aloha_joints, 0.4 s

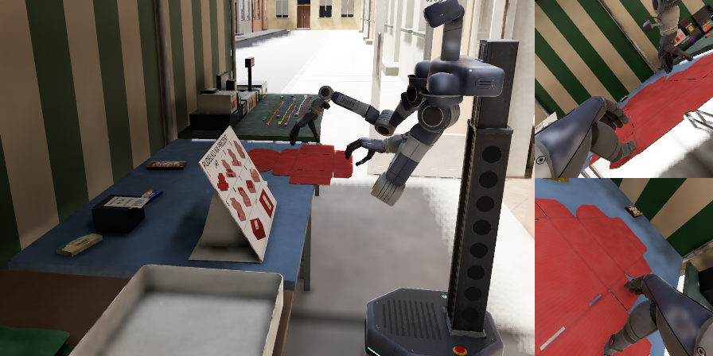R joints 60 59 -48 69 60 -82 -29, 556 -430 848, -7 -1 -100, 94 32 -7, 96, tips 15 -12 123, 21 106 124, 4 106 125, -13 106 122, -27 103 103. L joints -27 28 -74 100 -50 -103 76, 333 -149 854, 62 -8 -78, -77 11 -63, 32, tips 15 -23 125, 21 -70 125, 4 -70 125, -12 -71 122, -28 -72 109. Torso joints 491. Base. Camera 318 1761 1398, 18 -93 -31, -98 -18 -1
[-0.477, 0.496, -1.288, 1.737, -0.880, -1.798, 1.331, 0.33, 0.015, -0.023, 0.125, 0.021, -0.070, 0.125, 0.004, -0.070, 0.125, -0.012, -0.071, 0.122, -0.028, -0.072, 0.109, 1.040, 1.030, -0.834, 1.199, 1.043, -1.433, -0.499, 1.00, 0.015, -0.012, 0.123, 0.021, 0.106, 0.124, 0.004, 0.106, 0.125, -0.013, 0.106, 0.122, -0.027, 0.103, 0.103, 0.491, 0.000, 0.000, 0.000]

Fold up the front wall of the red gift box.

[-0.525, 0.478, -1.314, 1.614, -0.960, -1.783, 1.446, 0.33, 0.015, -0.023, 0.124, 0.021, -0.069, 0.125, 0.004, -0.070, 0.125, -0.012, -0.070, 0.122, -0.027, -0.072, 0.109, 1.017, 1.023, -0.825, 1.185, 1.176, -1.510, -0.758, 1.00, 0.015, -0.012, 0.123, 0.021, 0.106, 0.124, 0.004, 0.106, 0.126, -0.013, 0.107, 0.122, -0.028, 0.105, 0.102, 0.491, 0.000, 0.000, 0.000]
